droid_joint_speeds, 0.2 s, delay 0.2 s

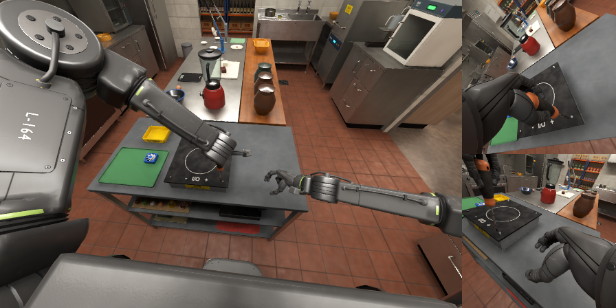R joints 68 63 -107 122 26 -24 89, 418 -117 173, -13 51 -85, 97 25 1, 44, tips 12 11 104, 20 67 105, 5 68 105, -8 34 55, -18 33 50. L joints 117 17 -134 122 59 -67 131, 463 77 259, -1 1 -100, -96 -29 1, 24, tips 13 -19 104, 20 -55 105, 4 -58 105, -9 -36 47, -18 -35 43. Torso joints 917. Base. Head 6 51. Camera 129 6 721, 62 6 -78, 10 -99 0

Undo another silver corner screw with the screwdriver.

[0.01, 0.00, 0.00, 0.00, 0.01, 0.00, 0.00, 0.45, 0.000, 0.000, 0.000, 0.000, 0.000, 0.000, 0.000, 0.000, 0.000, 0.000, 0.000, 0.000, 0.000, 0.000, 0.000, -0.22, 0.61, 0.19, -0.31, 0.80, 1.31, -3.00, 0.89, 0.000, 0.000, 0.000, 0.000, 0.000, 0.000, 0.000, 0.000, 0.000, 0.000, 0.000, 0.000, 0.000, 0.000, 0.000, -0.001, 0.000, 0.000, 0.00, 0.00, 0.00]
